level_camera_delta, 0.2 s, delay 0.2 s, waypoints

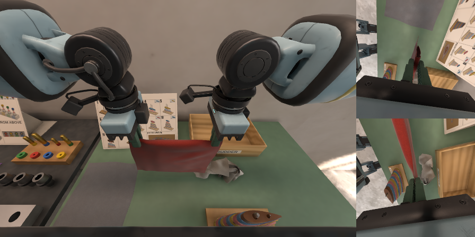R 101 267 196, 0 100 -1, -1 1 100, 2. L -111 263 196, 0 100 0, -1 0 100, 12. Base. Head 0 43. Camera 587, 0 68 73, 100 0 0

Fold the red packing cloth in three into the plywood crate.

R501501499500500500501 L500499500500500501497 B510446500 E500499
